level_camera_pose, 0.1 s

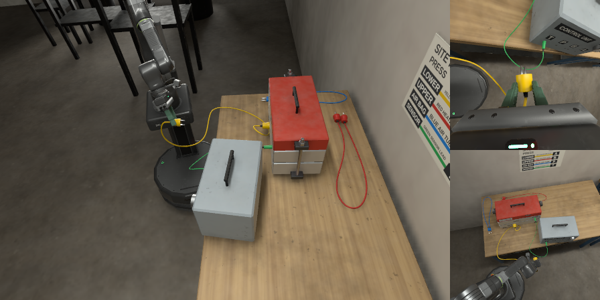R -298 744 875, 28 88 -38, 2 -40 -92, 30. Base. Camera 1800, -8 73 68, 99 10 0
R425686469528588462502460408030 B500500500

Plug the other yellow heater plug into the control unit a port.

R426686469528588462502460408000 B499500500
